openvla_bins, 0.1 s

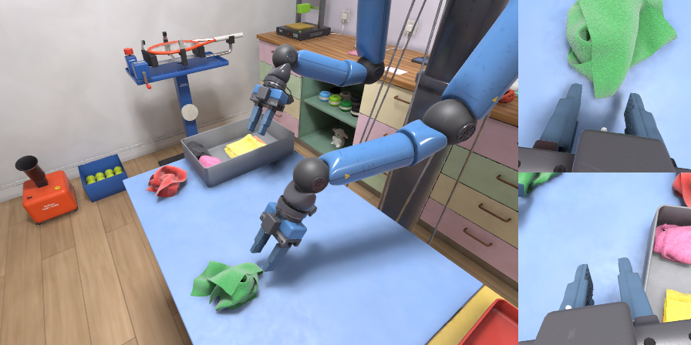R -7 -129 837, -37 93 4, -81 -34 48, 29. L 10 194 652, -43 84 32, -50 -52 69, 47. Base. Camera 607, -3 -79 -62

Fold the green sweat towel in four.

128 128 128 128 128 128 79 126 132 130 128 128 128 119 128 128 128
